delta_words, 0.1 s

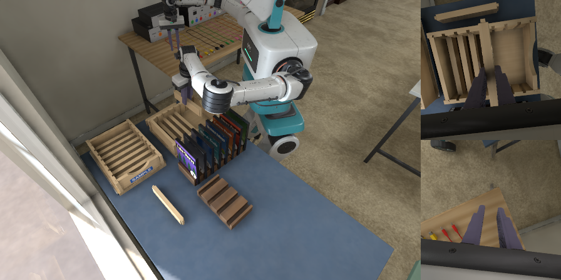R -208 708 1289, 0 100 0, -99 0 -16, 25. L -118 741 866, -11 99 11, 75 1 67, 17. Base. Camera 1693, -1 77 64, 100 1 0

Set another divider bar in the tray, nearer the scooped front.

R right 0 L right 4 down 38 away 17 tipaway 0 close 17
